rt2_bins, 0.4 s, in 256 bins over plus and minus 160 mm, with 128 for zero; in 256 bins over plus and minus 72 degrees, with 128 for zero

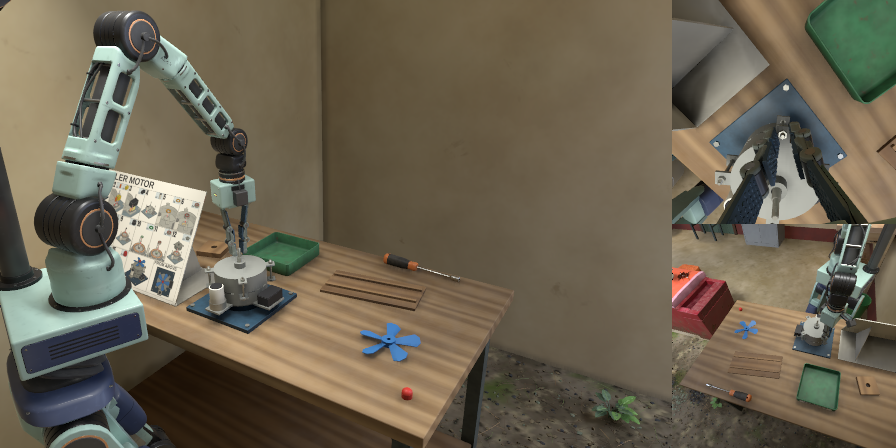R 417 169 129, 0 0 -100, 100 1 0, 17. Base. Camera -111 -1040 742, 52 76 -39, 82 -57 0

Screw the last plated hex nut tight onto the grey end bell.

0 128 128 127 128 129 214 224 128 128 128
